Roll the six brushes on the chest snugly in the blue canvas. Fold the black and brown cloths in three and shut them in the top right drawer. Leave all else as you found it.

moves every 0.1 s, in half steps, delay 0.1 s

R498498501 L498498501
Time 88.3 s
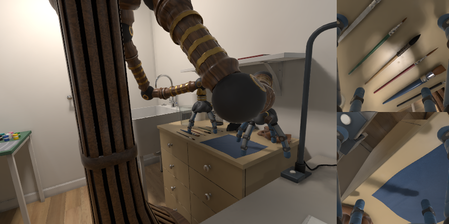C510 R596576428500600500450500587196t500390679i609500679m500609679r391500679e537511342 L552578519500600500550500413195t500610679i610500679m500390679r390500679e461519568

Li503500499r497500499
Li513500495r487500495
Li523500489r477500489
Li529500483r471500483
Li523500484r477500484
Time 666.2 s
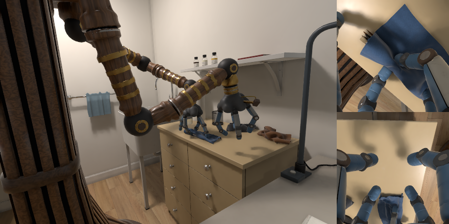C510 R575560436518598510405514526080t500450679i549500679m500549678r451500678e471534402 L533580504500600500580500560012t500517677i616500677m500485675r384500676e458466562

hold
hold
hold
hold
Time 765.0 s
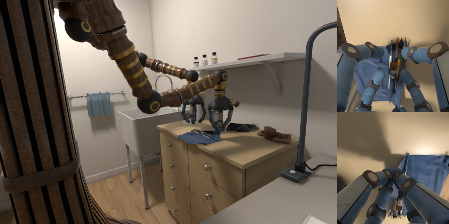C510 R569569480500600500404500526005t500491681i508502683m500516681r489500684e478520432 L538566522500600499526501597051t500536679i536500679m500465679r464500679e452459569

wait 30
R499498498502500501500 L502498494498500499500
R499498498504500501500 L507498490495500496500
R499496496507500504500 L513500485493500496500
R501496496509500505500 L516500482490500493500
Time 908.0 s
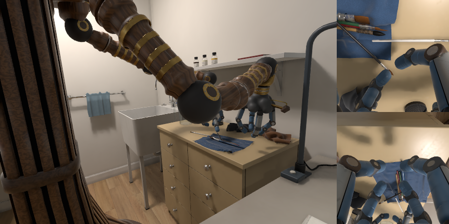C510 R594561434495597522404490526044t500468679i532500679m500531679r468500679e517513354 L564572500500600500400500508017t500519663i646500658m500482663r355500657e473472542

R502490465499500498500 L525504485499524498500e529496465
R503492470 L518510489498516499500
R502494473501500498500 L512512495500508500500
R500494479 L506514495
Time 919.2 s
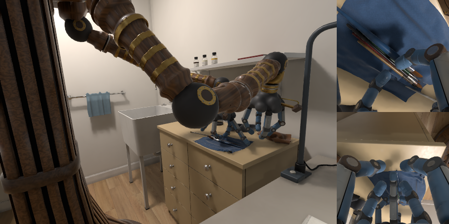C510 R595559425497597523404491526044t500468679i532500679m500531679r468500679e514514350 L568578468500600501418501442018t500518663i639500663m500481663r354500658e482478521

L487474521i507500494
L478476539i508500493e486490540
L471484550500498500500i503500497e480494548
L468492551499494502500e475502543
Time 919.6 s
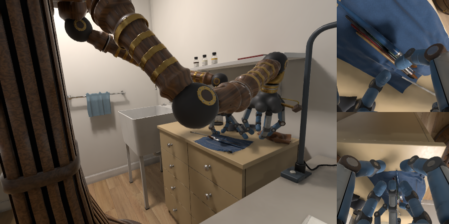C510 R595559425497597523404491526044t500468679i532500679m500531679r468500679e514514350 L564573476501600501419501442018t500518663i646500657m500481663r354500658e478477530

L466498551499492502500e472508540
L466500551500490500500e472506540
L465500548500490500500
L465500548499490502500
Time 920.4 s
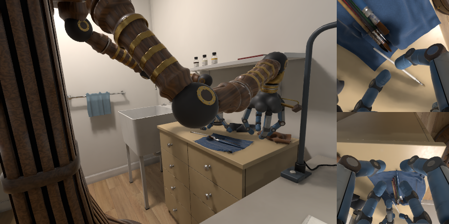C510 R595559425497597523404491526044t500468679i532500679m500531679r468500679e514514350 L551574496501600500427501431018t500518663i646500657m500481663r354500658e462481549

L474510538e478504519
L478518531500498500500e482510511
L484520527e488508507
L488516519
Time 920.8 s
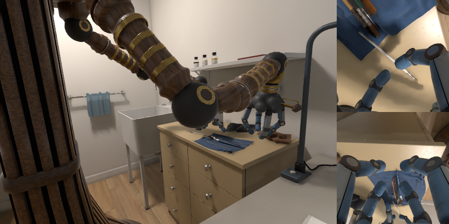C510 R595559425497597523404491526044t500468679i532500679m500531679r468500679e514514350 L546578504500600500430500429018t500518663i646500657m500481663r354500658e457482553

L492510514
hold
hold
hold
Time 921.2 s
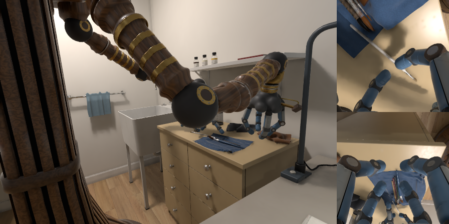C510 R595559425497597523404491526044t500468679i532500679m500531679r468500679e514514350 L545580506500600500430500429018t500518663i646500657m500481663r354500658e455483553

L496502499
L496508501
L496514501
L498516499
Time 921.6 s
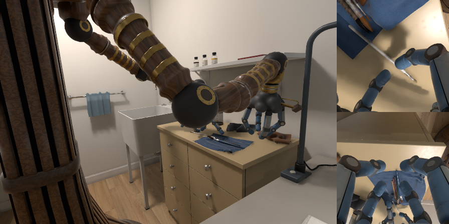C510 R595559425497597523404491526044t500468679i532500679m500531679r468500679e514514350 L545582506500600500430500429018t500518663i646500657m500481663r354500658e455483553

L498516499500502500500
L498516501
L496514501
L496510499
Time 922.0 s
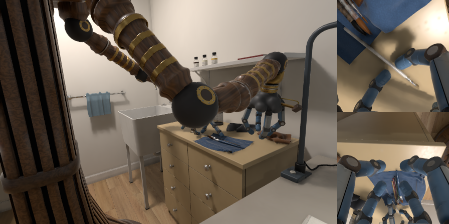C510 R595559425497597523404491526044t500468679i532500679m500531679r468500679e514514350 L545586506500600500429500429018t500518663i646500657m500481663r354500658e455485551

L498504501
L498500501
hold
Lt500501501m500500501
Lt500498501m500502501
Lt500496501m500504501
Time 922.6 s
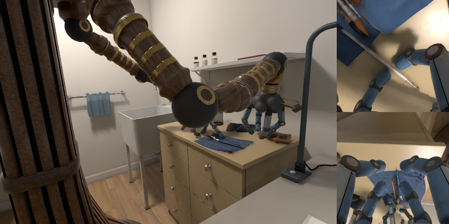C510 R595559425497597523404491526044t500468679i532500679m500531679r468500679e514514350 L545586506500600500429500429015t500517663i646500657m500482663r354500658e455485551

Lt500495500m500505500
Lt500495500m500505500
Lt500495500m500505500
Lt500496500m500505500
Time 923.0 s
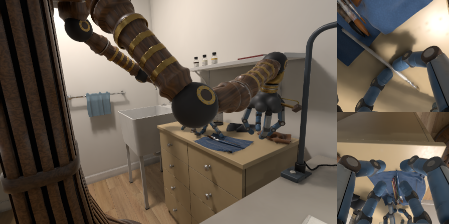C510 R595559425497597523404491526044t500468679i532500679m500531679r468500679e514514350 L545586506500600500429500429003t500511663i646500657m500488663r354500658e455486551

Lt500496500m500505500
Lt500499499i499500501m500502498
Lt500497497i494500505m500505496r505500505
Li493500506r507500506
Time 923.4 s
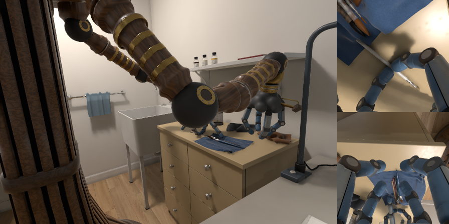C510 R595559425497597523404491526044t500468679i532500679m500531679r468500679e514514350 L545586506500600500429500429001t500510662i643500660m500490662r356500660e455486551

Lt500496498i492500506r508500506
L498492501i492500506m500505497r508500506
L498484501i492500506r508500506
L498480501i492500505r508500505
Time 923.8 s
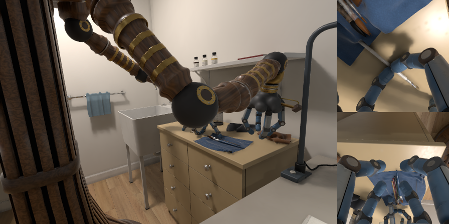C510 R595559425497597523404491526044t500468679i532500679m500531679r468500679e514514350 L545585506500600500429500429000t500509662i635500666m500490662r365500666e455485551

L498480499i492500505m500505497r508500505
L498480499i492500505r507500504
L498482499i493500504r508500505e508488502
L498488501i493500504
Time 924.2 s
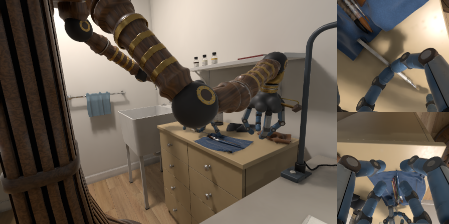C510 R595559425497597523404491526044t500468679i532500679m500531679r468500679e514514350 L545581506500600500430500429000t500509663i626500672m500490663r374500672e455483553

hold
hold
hold
L496498499
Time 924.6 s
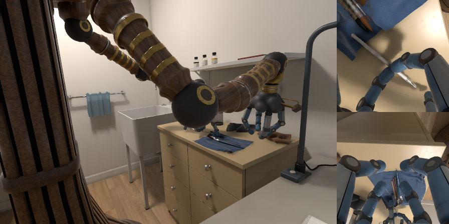C510 R595559425497597523404491526044t500468679i532500679m500531679r468500679e514514350 L545580506500600500429500429000t500509663i621500674m500490663r378500675e455483553

hold
hold
L498496501
L501488498
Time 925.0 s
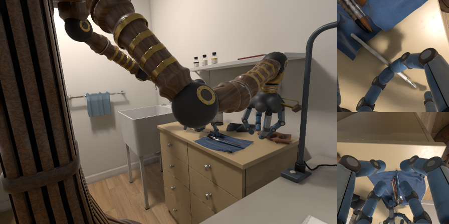C510 R595559425497597523404491526044t500468679i532500679m500531679r468500679e514514350 L545580506500600500429500429000t500509663i621500674m500490663r378500675e455483553

L502480492
L506474487
L509470484
L511476476500502500500
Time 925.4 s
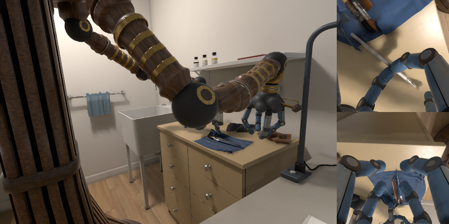C510 R595559425497597523404491526044t500468679i532500679m500531679r468500679e514514350 L547575503500600500429500429000t500509663i621500674m500490663r378500675e457481552

L515486469500506500500
L520494460500508500500e536490471
L523494457500510500500e539488468
L524494453500510500500e538492461
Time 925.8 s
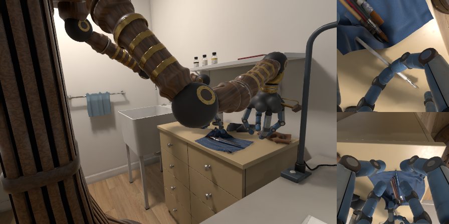C510 R595559425497597523404491526044t500468679i532500679m500531679r468500679e514514350 L552573494500600500425500434000t500509663i621500674m500490663r378500675e464479547

L527496452501508498500e540494457
L527496450501510498500
L525496449500510500500
L525496449498508499500
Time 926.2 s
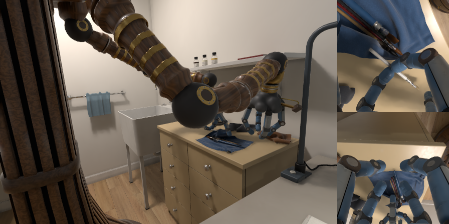C510 R595559425497597523404491526044t500468679i532500679m500531679r468500679e514514350 L558573484499600501421500439000t500509663i621500674m500490663r378500675e472478538

L525498451499508498500
L524506453501506498500e534494449
L524512455
L518518466
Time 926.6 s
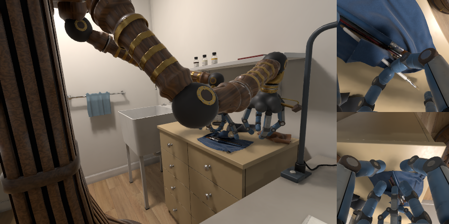C510 R595559425497597523404491526044t500468679i532500679m500531679r468500679e514514350 L565575472499600501418500442000t500509663i621500674m500490663r378500675e479477527

L508522479
L503520490
L499516498
L498510499
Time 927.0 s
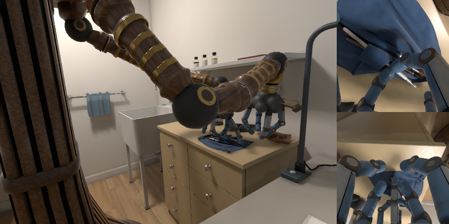C510 R595559425497597523404491526044t500468679i532500679m500531679r468500679e514514350 L566579470500600501419500442000t500509663i621500674m500490663r378500675e480479523

hold
hold
hold
hold
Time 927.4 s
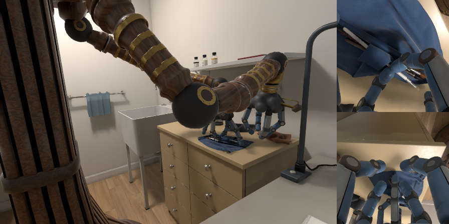C510 R595559425497597523404491526044t500468679i532500679m500531679r468500679e514514350 L566580470500600501419500442000t500509663i621500674m500490663r378500675e480479522

Lt500499498i503500498m500503497r497500498
Lt500504500i514500492m500498499r486500491
Lt500509500i520500487m500493500r480500486
Lt500509501i519500487m500491501r481500487
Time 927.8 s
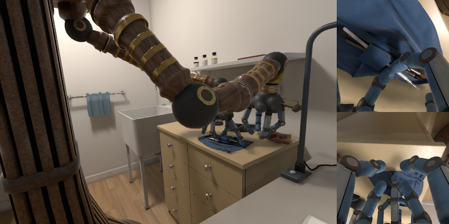C510 R595559425497597523404491526044t500468679i532500679m500531679r468500679e514514350 L566580470500600501419500442009t500515662i637500665m500487662r363500665e480479522

Li513500490r488500490
Lr494500495
hold
hold
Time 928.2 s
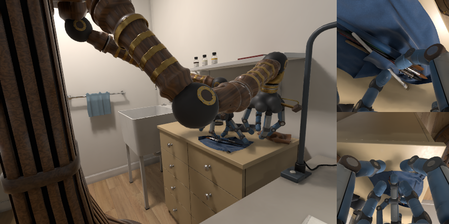C510 R595559425497597523404491526044t500468679i532500679m500531679r468500679e514514350 L566580470500600501419500442018t500519663i646500658m500481663r354500658e480479522

hold
L496488501
L496478501
L497472503500502500500
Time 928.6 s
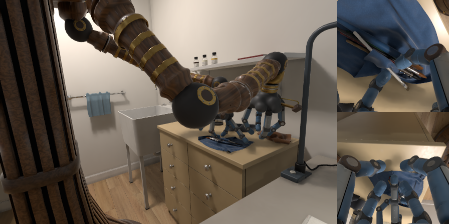C510 R595559425497597523404491526044t500468679i532500679m500531679r468500679e514514350 L566578470500600501419500442018t500519663i646500658m500481663r354500658e480479523

L496470507500506500500
L491466518500514500500e500480523
L485466531500520500500e494478536
L479468544500524500500e485484544
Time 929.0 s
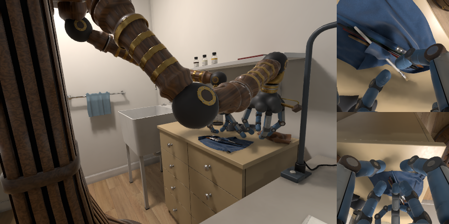C510 R595559425497597523404491526044t500468679i532500679m500531679r468500679e514514350 L564570475501600501412501452018t500519663i646500658m500481663r354500658e479475530

L475470555499526502500e480486546
L477474558499526502500e478486546
L478480554499526502500e480486540
L483484545499528502500e485488531
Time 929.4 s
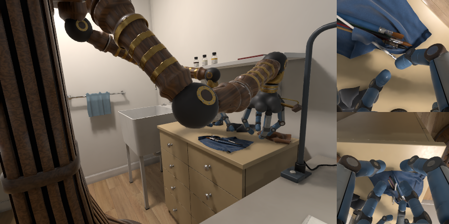C510 R595559425497597523404491526044t500468679i532500679m500531679r468500679e514514350 L559565487501600500404501471018t500519663i646500658m500481663r354500658e473472541

L487486536500528500500e489488524
L487490530500528500500e492488519
L488492528500530500500
L490492526500530500500
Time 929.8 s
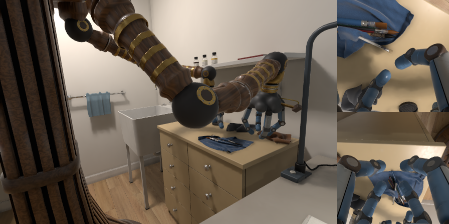C510 R595559425497597523404491526044t500468679i532500679m500531679r468500679e514514350 L557563494501600500400501494018t500519663i646500658m500481663r354500658e470470547

L491492522499530502500
L492492521499528502500
L493494517500526500500
L494496513500524500500
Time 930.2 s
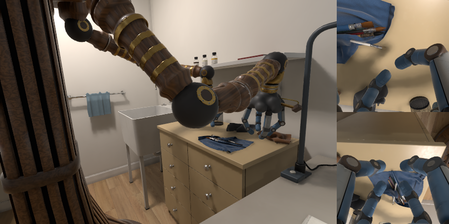C510 R595559425497597523404491526044t500468679i532500679m500531679r468500679e514514350 L556562498500600500401500516018t500519663i646500658m500481663r354500658e468468550

L495498509500520500500
L496498505500514500500e507492498
L497498503500510500500
L498498501500506500500
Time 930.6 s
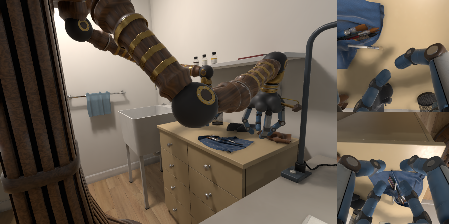C510 R595559425497597523404491526044t500468679i532500679m500531679r468500679e514514350 L556562499500600500403500525018t500519663i646500658m500481663r354500658e469466551

L498498501
hold
hold
R498500508t500503500i496500500m500498500r503500500 L498500499500496500500
R498502514t500508500i491500500m500492500r509500500 L499504498500490500500
